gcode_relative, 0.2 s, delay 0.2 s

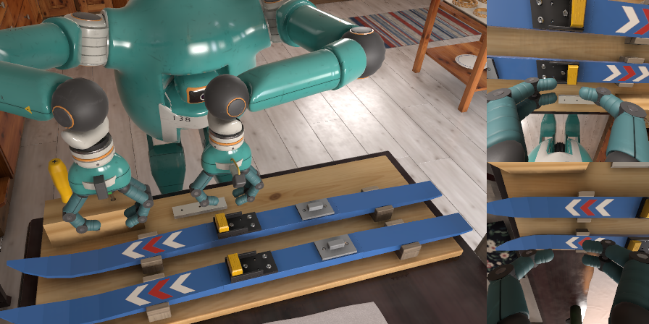R 554 -218 185, 3 -1 -100, -5 100 -1, 38, tips 0 -28 130, 12 27 130, -12 27 130. L 504 -13 133, 1 -4 -100, 1 -100 4, 30, tips 0 24 130, 12 -23 131, -12 -23 131. Base. Camera 1081 -134 740, -73 20 -65, 26 96 -1

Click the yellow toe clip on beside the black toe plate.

T1 G91 G1 X0.0 Y0.0 Z0.0 A0.0 B0.0 C0.0 S38.6
T2 G91 G1 X-0.2 Y7.0 Z7.6 A0.0 B0.0 C0.0 S29.8
